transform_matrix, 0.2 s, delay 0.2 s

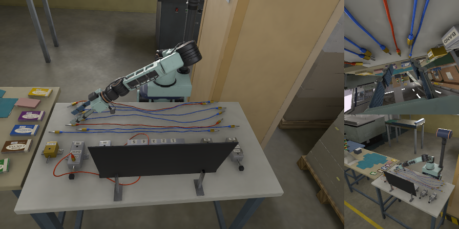R 343 -468 994, 10 -82 -57, 99 13 -1, 58. Base. Camera 1202 -153 1809, -72 14 -68, 11 99 9
matrix: -0.079 0.992 0.102 0.343 0.562 0.129 -0.817 -0.468 -0.823 -0.007 -0.567 0.994; gripper: 0.058
base: 0.000 0.000 0.000

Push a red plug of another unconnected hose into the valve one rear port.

matrix: -0.079 0.992 0.099 0.341 0.562 0.126 -0.817 -0.449 -0.823 -0.009 -0.567 1.002
